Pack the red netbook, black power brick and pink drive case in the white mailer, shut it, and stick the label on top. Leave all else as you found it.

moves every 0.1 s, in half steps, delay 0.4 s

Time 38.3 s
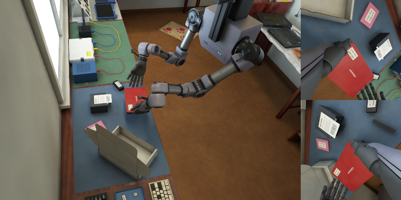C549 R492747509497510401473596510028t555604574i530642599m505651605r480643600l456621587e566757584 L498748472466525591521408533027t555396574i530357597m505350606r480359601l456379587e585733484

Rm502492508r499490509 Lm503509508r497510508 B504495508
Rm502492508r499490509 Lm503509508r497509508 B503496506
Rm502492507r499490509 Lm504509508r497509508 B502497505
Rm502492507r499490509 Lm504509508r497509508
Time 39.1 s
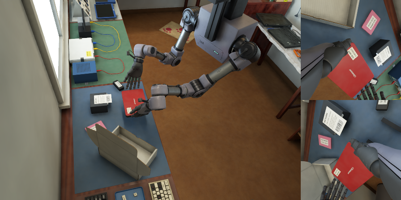C549 R488747504503510401472596509028t555604574i530642598m505651605r480642600l456621587e559757583 L496748467461525589519408534027t555396574i530357597m505350606r480358601l456379587e583733484

Rm502492508r498490509 Lm504509508r497509508 B503495508
Rm502492508r498490509 Lm504509508r497509508 B504494510
Rm502492508r498490509 Lm504509508r497509508 B505494511
Rm502492507r498490509 Lm504509508r497509508 B506493512
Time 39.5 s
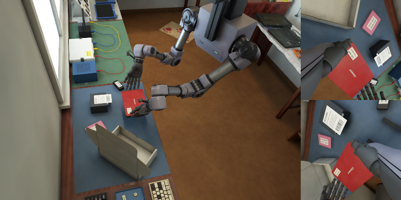C549 R488747503504510401472596509028t555604574i530642598m505651604r480643600l456621587e558757583 L496748467461525589519408534027t555396574i530357597m505351606r480359601l456379587e583733484

Rm503492507r498491509 Lm504509508r497509508 B506492513
Rm503492507r498491508 Lm504509508r497509508 B506491513
Rm503493507r498490509 Lm504509508r497509508 B506492514
Rm503493507r498490509 Lm504509508r497510508 B506492514
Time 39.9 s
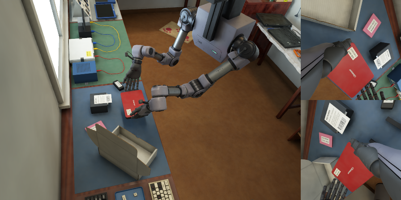C549 R486747500507510401472596508028t555604574i530642598m505651605r480642600l456621587e554757582 L496748464458525587517408535027t555396574i530357597m505351606r480359601l456379587e581733483

Rm503493507r498490509 Lm504509508r496510508 B506492513
Rm503492508r498490509 Lm504509508r496509508 B505492512
Rm503492508r498490509 Lm504509508r496509508 B505493511
Rm503492508r498490509 Lm504509508r496509508 B504494510
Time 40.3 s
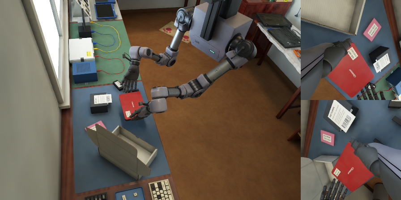C549 R484747496511510401471596507028t555604574i530642598m505651604r480643600l456621587e548757580 L495748460454525585516408535027t555396574i530357597m505351606r480359601l456379587e580733483

Rm503492507r498491509 Lm504509508r496509508 B504495509
Rm503492507r498491508 Lm505509508r496509508 B503496507
Rm503492507r498490509 Lm505509508r496509508 B502497504
Rm503493507r498490509 Lm505509508r496510508 B501499502
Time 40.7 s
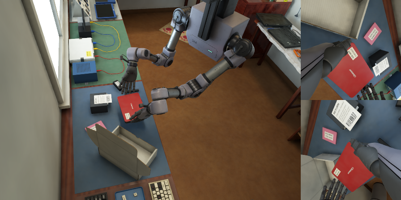C549 R482747493514510402471596506028t555604574i530642598m505651605r480642600l456621587e543757579 L495748457451525584515408536027t555396574i530357597m505351606r480359601l456379587e578733483

Rm503493507r498490508 Lm505509508r496510508
Rm503493507r498491508 Lm505509508r496509508 B501499502
Rm503492508r498490509 Lm505509508r496509508 B502497504
Rm503492508r498491509 Lm505509508r496509508 B502496506
